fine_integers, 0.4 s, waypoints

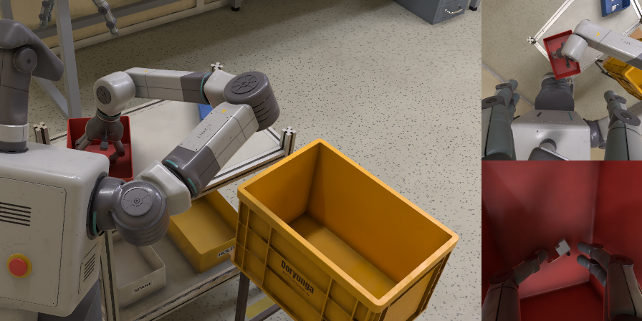R 537 -28 689, -8 23 -97, -32 92 24, 45, tips 0 -31 145, 12 31 147, -12 31 146. L 489 -40 1132, 0 0 -100, 0 -100 0, 126, tips 0 75 145, 12 -74 147, -12 -74 147. Camera -649 -521 1879, 73 7 -68, 17 -98 7
53749,-2773,68890,5181,-30344,-3727,4536,0,-3145,14532,1152,3109,14683,-1152,3093,14647,48859,-4031,113223,-31399,-15,29,12610,0,7515,14544,1152,-7409,14653,-1151,-7409,14653

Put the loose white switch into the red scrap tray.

53622,-2779,72627,5183,-30343,-3726,9286,0,-5732,14545,1152,5625,14697,-1151,5586,14662,48837,-4026,113233,-31396,-9,29,12610,0,7515,14544,1152,-7409,14653,-1151,-7409,14653
